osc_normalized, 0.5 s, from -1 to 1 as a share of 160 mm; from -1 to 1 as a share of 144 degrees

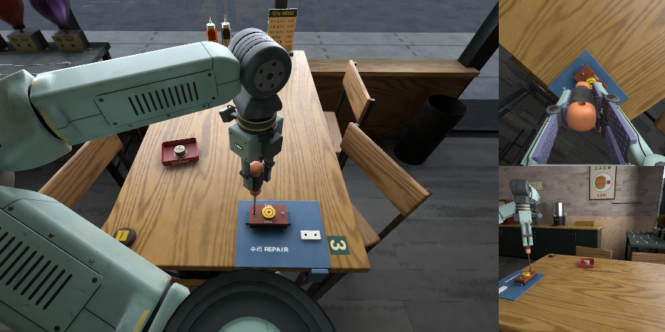R 537 -12 201, 0 0 -100, 71 -70 0, 30. Base. Head 0 50. Camera 233 0 597, 64 0 -77, 0 -100 0

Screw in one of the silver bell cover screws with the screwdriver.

[0.008, 0.008, -0.013, -0.002, 0.000, -0.294, 0.64, 0.000, 0.000, 0.000, 0.000, 0.000]
